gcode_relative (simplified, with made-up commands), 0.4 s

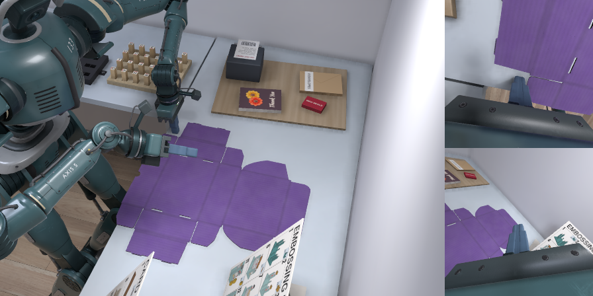R 510 -30 274, 74 56 -39, 65 -40 65, 0. L 290 260 13, 11 2 -99, 18 -98 0, 0. Base. Camera 942 -793 1170, -30 64 -71, 90 44 2

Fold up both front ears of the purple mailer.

T1 G91 G1 X-46.7 Y-47.1 Z-98.6 A-2.2 B34.1 C-27.0 S0.0
